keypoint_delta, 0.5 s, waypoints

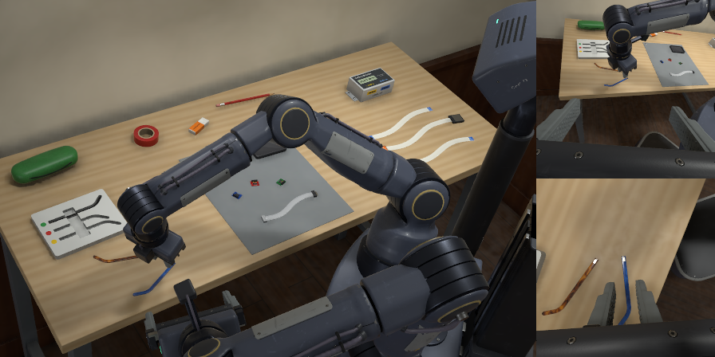R -76 1182 965, 15 94 30, 86 2 -51, 24. L -9 939 668, -18 55 81, 94 -15 31, 110. Camera 1250, 8 69 72, 99 -12 0

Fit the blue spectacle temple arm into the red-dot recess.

R491527493508497505509495507 L501500500499499501499499501
